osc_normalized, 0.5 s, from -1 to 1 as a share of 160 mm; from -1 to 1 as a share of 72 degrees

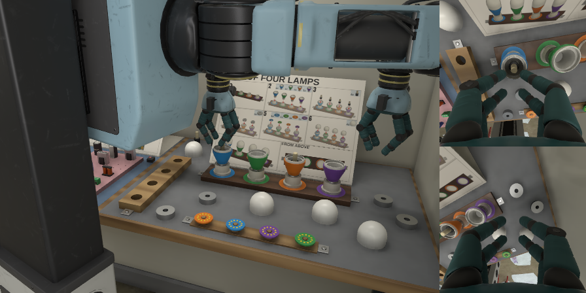R 495 -371 171, 0 0 -100, -18 -98 0, 20, tips 19 -18 131, 19 18 131, -19 18 131, -19 -18 131. L 411 19 127, 3 0 -100, 10 -100 0, 21, tips 19 19 131, 19 -18 131, -19 -18 130, -19 18 131. Base. Camera -336 -492 469, 77 52 -38, 56 -83 1

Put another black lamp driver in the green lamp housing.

[0.000, 0.001, 0.000, 0.000, 0.000, 0.000, 0.65, 0.000, 0.000, 0.000, 0.000, 0.000, 0.000, 0.000, 0.000, 0.000, 0.000, 0.000, 0.000, 0.058, 0.624, 0.004, 0.017, -0.052, 0.330, 0.54, 0.000, 0.014, 0.000, 0.000, -0.020, 0.000, 0.000, -0.024, 0.000, 0.000, 0.018, 0.000, 0.000, 0.000, 0.000]
